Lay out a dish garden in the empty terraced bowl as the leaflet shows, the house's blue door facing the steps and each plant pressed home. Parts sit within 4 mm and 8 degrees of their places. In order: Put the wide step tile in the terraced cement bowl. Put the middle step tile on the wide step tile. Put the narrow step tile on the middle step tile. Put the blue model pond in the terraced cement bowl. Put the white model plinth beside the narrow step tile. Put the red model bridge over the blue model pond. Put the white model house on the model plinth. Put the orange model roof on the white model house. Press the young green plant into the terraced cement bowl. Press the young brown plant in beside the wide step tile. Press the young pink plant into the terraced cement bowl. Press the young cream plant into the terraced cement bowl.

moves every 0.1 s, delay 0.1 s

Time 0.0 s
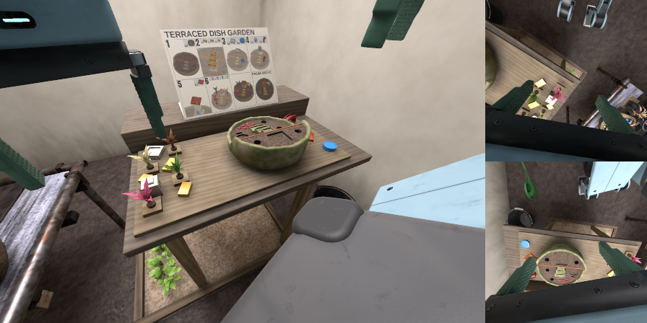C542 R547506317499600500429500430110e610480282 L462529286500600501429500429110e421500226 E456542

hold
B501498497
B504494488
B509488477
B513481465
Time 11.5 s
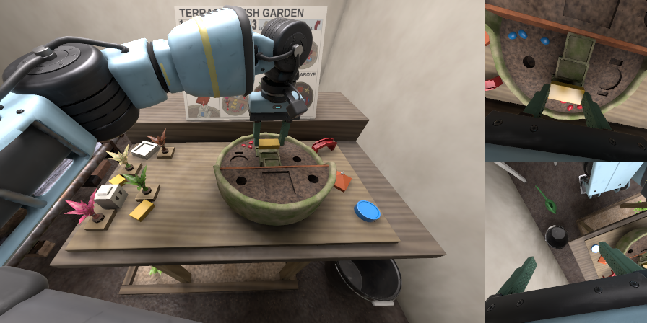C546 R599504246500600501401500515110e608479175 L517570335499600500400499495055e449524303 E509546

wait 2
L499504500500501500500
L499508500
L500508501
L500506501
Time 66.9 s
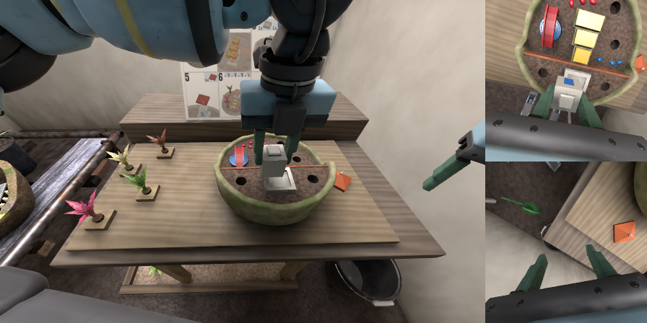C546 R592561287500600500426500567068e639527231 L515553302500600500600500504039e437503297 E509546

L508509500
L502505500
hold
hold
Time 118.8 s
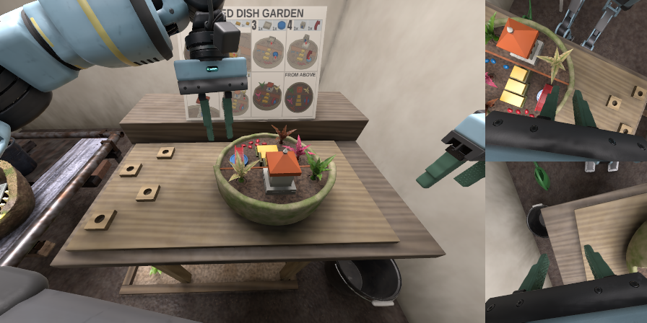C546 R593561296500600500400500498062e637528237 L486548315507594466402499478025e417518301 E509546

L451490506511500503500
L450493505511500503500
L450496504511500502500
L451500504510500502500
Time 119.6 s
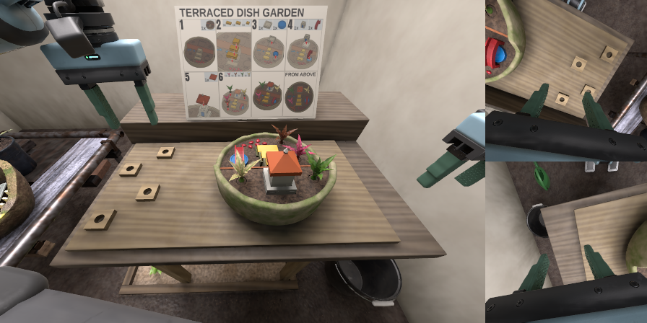C546 R593561296500600500400500498062e637528237 L446545319500600496402500479060e385519284 E509546

L494509501502500501500e494504496
L499505501501500500500e498503499
L500502500
hold
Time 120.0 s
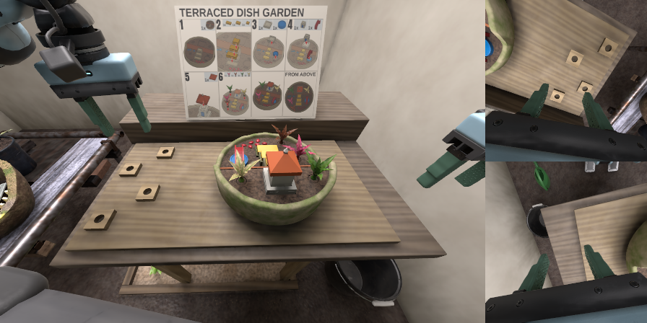C546 R593561296500600500400500498062e636527237 L442549319500600501402500479060e380521281 E509546

hold
hold
hold
hold
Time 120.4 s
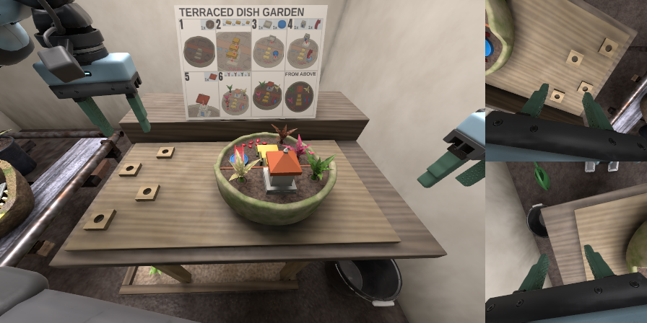C546 R593561296500600500400500498062e637527237 L442549319500600501402500479060e381521281 E509546

hold
hold
hold
hold
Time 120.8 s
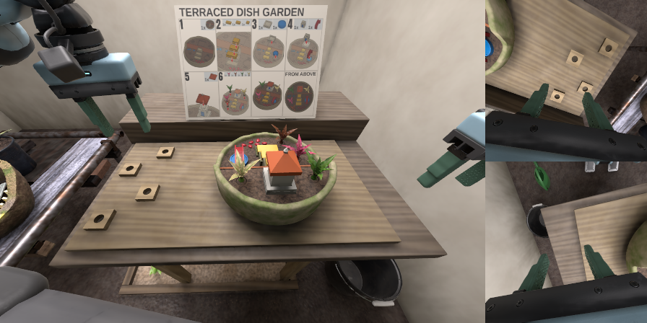C546 R593561296500600500400500498062e637527237 L442549319500600501402500479060e381521281 E509546

done
